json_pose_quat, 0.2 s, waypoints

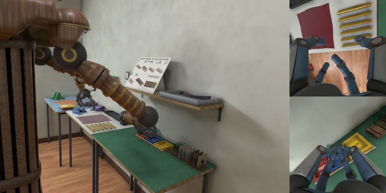R 794 -26 112, 86 -19 -48, -50 -10 -86, 4, tips 0 -12 178, 12 -1 178, 0 11 178, -12 0 178. L 543 629 195, 30 17 -94, 49 -87 0, 123, tips 0 83 179, 70 0 179, 0 -60 179, 13 0 156. Base. Camera -209 -1042 627, 65 74 -17, 76 -65 5
{"right": {"position": [0.794, -0.026, 0.112], "rotation": [0.278, -0.604, 0.612, -0.428], "gripper": 0.004, "thumb": [0.000, -0.012, 0.178], "index": [0.012, -0.001, 0.178], "middle": [0.000, 0.011, 0.178], "ring": [-0.012, 0.000, 0.178]}, "left": {"position": [0.543, 0.629, 0.195], "rotation": [0.045, -0.952, -0.250, -0.169], "gripper": 0.123, "thumb": [0.000, 0.083, 0.179], "index": [0.070, 0.000, 0.179], "middle": [0.000, -0.060, 0.179], "ring": [0.013, 0.000, 0.156]}, "base": [0.000, 0.000, 0.000]}

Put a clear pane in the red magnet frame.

{"right": {"position": [0.797, -0.002, 0.111], "rotation": [0.233, -0.645, 0.580, -0.440], "gripper": 0.000, "thumb": [0.000, -0.003, 0.172], "index": [-0.001, 0.003, 0.171], "middle": [0.001, -0.006, 0.167], "ring": [0.005, -0.003, 0.167]}}
